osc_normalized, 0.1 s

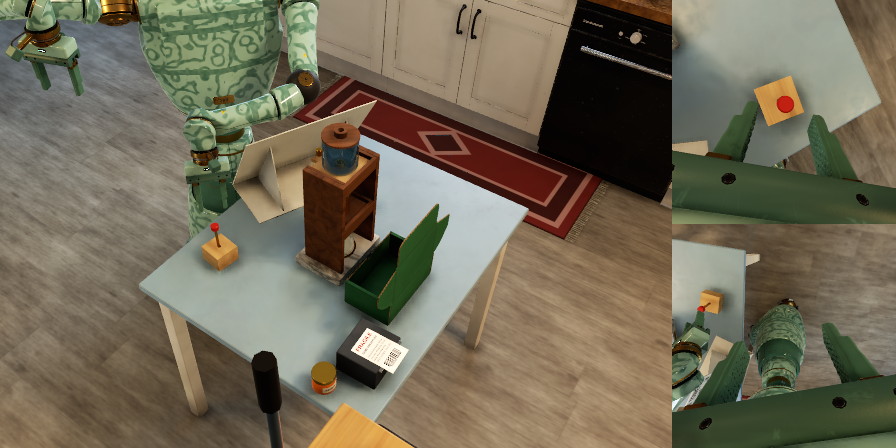R 377 -368 541, -1 0 -100, -48 -88 1, 72. L 474 -84 195, 37 -2 -93, -3 -100 1, 50. Base. Camera 1754 -96 1402, -67 18 -72, 25 97 1

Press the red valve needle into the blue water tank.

[0.000, 0.000, 0.000, 0.000, 0.000, 0.000, -0.32, 0.003, -0.003, -0.008, 0.000, 0.000, 0.000, 0.09, 0.000, 0.000, 0.000]
